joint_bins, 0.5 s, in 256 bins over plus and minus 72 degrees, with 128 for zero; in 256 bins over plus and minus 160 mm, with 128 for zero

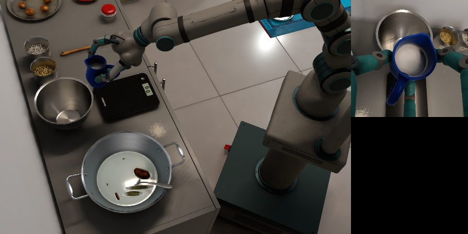R joints -28 16 16 82 7 23 94, 727 311 250, 59 37 -72, 37 -92 -16, 65, tips 0 -42 179, 38 23 178, -35 21 177. Camera 242 1080 1347, 15 -53 -83, -92 -38 8

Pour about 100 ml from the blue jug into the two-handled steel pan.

108 111 140 144 65 127 214 70 128 128 128 128 128 128 127 127 129
